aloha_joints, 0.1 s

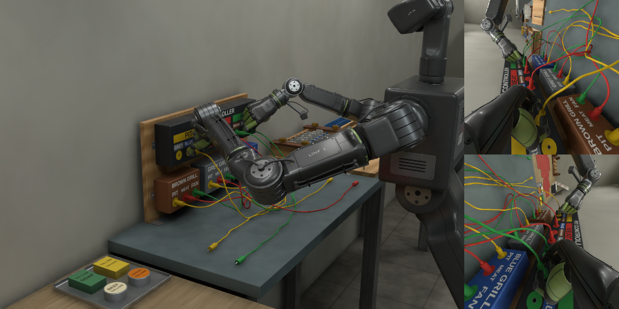R joints 63 36 -46 78 81 -58 -80, 656 -163 201, 70 3 -71, -3 100 1, 3, tips 19 34 107, 19 59 107, 6 45 63, -10 43 56, -22 42 51. L joints 60 35 -43 81 77 -58 -79, 652 158 202, 72 -2 -69, 3 100 1, 3, tips 19 -34 107, 19 -58 107, 6 -45 63, -10 -43 56, -22 -42 51. Torso joints 469. Base. Camera -275 1438 653, 50 -82 -28, -85 -52 0
[1.056, 0.611, -0.755, 1.421, 1.342, -1.020, -1.383, 0.03, 0.019, -0.034, 0.107, 0.019, -0.058, 0.107, 0.006, -0.045, 0.063, -0.010, -0.043, 0.056, -0.022, -0.042, 0.051, 1.096, 0.622, -0.801, 1.368, 1.413, -1.009, -1.404, 0.03, 0.019, 0.034, 0.107, 0.019, 0.059, 0.107, 0.006, 0.045, 0.063, -0.010, 0.043, 0.056, -0.022, 0.042, 0.051, 0.469, 0.000, 0.000, 0.000]

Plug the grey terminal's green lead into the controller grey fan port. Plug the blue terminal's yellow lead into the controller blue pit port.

[1.063, 0.602, -0.755, 1.396, 1.342, -1.018, -1.397, 0.00, 0.021, -0.057, 0.091, 0.023, -0.036, 0.092, 0.006, -0.045, 0.062, -0.010, -0.043, 0.055, -0.022, -0.042, 0.051, 1.102, 0.612, -0.800, 1.341, 1.416, -1.007, -1.421, 0.00, 0.021, 0.058, 0.091, 0.023, 0.037, 0.092, 0.006, 0.045, 0.063, -0.010, 0.043, 0.056, -0.021, 0.041, 0.052, 0.469, 0.000, 0.000, 0.000]
